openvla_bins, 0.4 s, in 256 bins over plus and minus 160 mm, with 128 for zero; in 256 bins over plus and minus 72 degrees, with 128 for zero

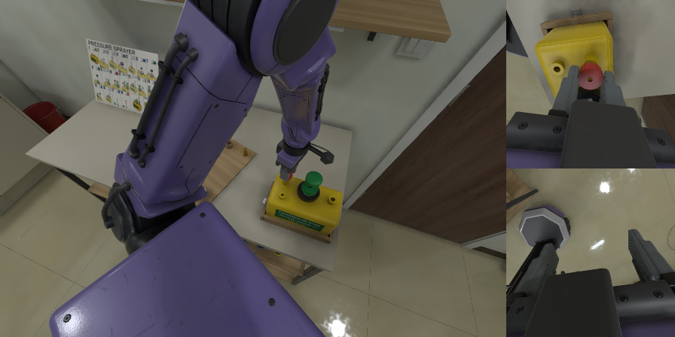R 652 364 93, 0 56 83, 67 62 -42, 94. L 110 13 647, 0 56 83, 63 -64 44, 31. Base. Head 48 56. Camera 746, 0 -56 -83

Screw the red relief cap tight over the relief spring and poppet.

128 128 128 128 128 128 255 128 130 130 128 128 128 69 128 128 128 128 128
